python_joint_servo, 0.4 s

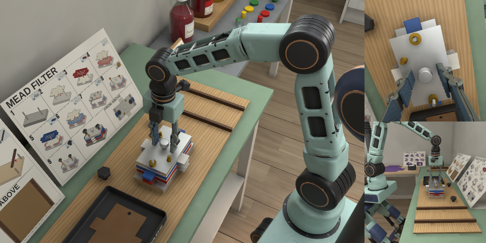R joints 4 16 16 107 -4 58 -87, 467 80 915, 0 1 -100, -98 -18 -1, 48. Torso joints 240. Base. Camera -52 665 1824, 42 -54 -73, -79 -62 1
arm.servo_j([0.073, 0.277, 0.287, 1.867, -0.078, 1.004, -1.511])
arm.gripper.move(0.048)
torso.move(0.240)
base.move(0.000, 0.000, 0.000)

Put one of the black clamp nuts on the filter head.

arm.servo_j([0.074, 0.264, 0.302, 1.816, -0.078, 1.077, -1.564])
